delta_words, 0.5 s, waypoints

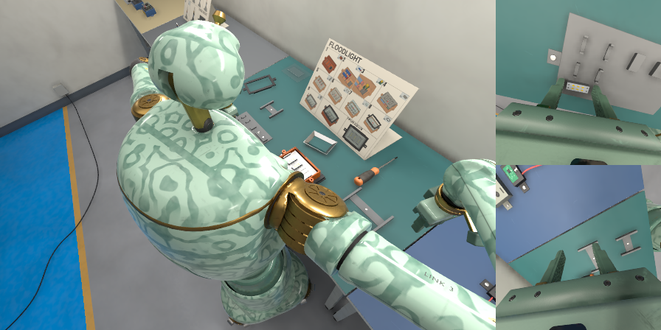R 339 665 241, 0 100 1, -96 0 -28, 52. L -225 833 845, 0 100 1, 56 1 -83, 52. Base. Camera 855, -14 81 57, 98 18 0

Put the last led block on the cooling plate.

R right 0 L right 0 tipaway 0 close 52 B500500500
